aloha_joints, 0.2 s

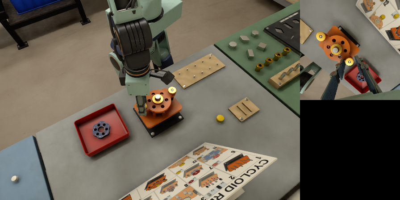R joints 80 27 38 119 -26 41 -69, 307 -311 134, 0 -1 -100, 69 -73 1, 38. Torso joints 422. Base. Camera 566 -515 682, -39 36 -85, 73 69 -4
[1.393, 0.475, 0.657, 2.077, -0.446, 0.720, -1.206, 0.28, 0.422, 0.000, 0.000, 0.000]

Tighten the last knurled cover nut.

[1.473, 0.508, 0.758, 2.076, -0.524, 0.745, -1.601, 0.28, 0.422, 0.000, 0.000, 0.000]
